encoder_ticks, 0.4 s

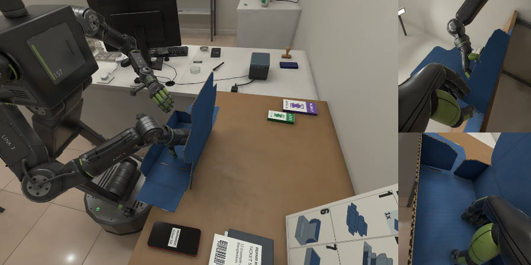R joints 39 26 -47 92 53 -65 -11, 499 -62 17, -1 1 -100, 59 81 1, 58, tips 13 10 124, 21 82 125, 4 83 125, -12 82 122, -28 85 109. L joints -7 54 -36 125 -39 -3 49, 379 110 61, 69 -33 -65, -24 74 -62, 19, tips 15 -30 124, 21 -64 125, 4 -64 125, -13 -65 121, -28 -66 110. Torso joints 423. Base. Camera 708 -508 609, -20 67 -72, 97 24 -6
2492,2347,1512,3100,2647,1305,1927,58,13,10,124,21,82,125,4,83,125,-12,82,122,-28,85,109,1967,2658,1644,3465,1605,2016,2608,19,15,-30,124,21,-64,125,4,-64,125,-13,-65,121,-28,-66,110,423,0,0,2048

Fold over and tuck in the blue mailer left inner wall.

2491,2337,1498,3072,2651,1294,1920,63,15,12,124,21,82,125,5,98,128,-12,82,122,-28,85,109,1880,2672,1750,3469,1609,2075,2613,37,15,-21,124,21,-73,125,4,-73,125,-13,-73,121,-27,-74,110,423,0,0,2048
